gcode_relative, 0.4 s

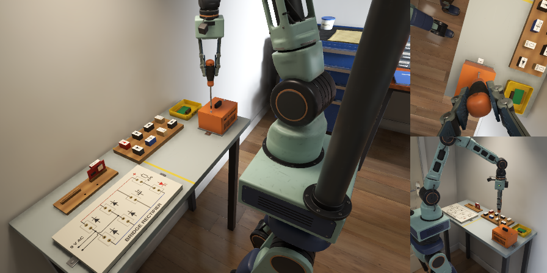R 418 -242 281, 1 0 -100, 84 54 1, 31. Base. Camera -75 551 655, 45 -67 -59, -85 -53 -4

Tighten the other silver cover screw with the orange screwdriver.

G91 G1 X3.6 Y-4.7 Z-9.7 A0.3 B0.2 C0.0 S22.4
